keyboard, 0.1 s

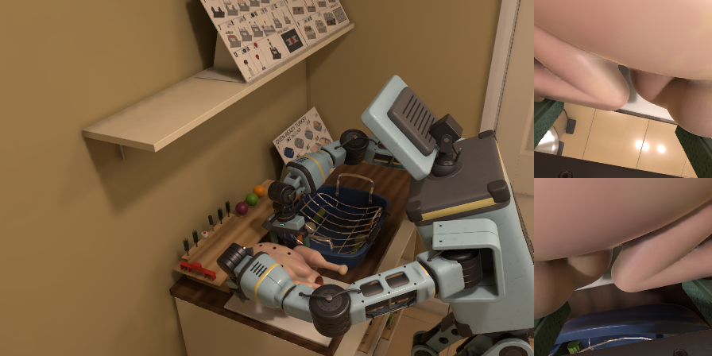R 15 985 1251, 10 99 -12, -84 14 52, 110. L -90 1012 1043, 27 94 20, 88 -16 -44, 110. Base. Camera 1097, -3 49 87, 100 7 0

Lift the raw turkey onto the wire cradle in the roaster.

R> r2 L> r2 x1
